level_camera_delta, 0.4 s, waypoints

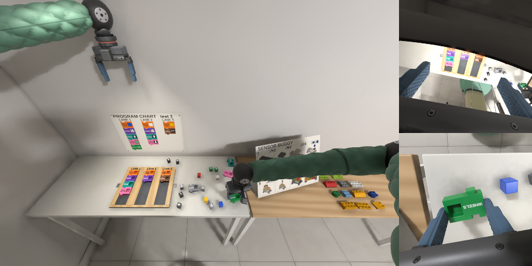R 188 706 338, 0 100 0, -98 0 -21, 57. L -348 184 608, 0 100 0, 100 0 0, 110. Camera 760, 0 63 78, 100 0 0

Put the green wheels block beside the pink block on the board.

R413481501500501500490 L500500500
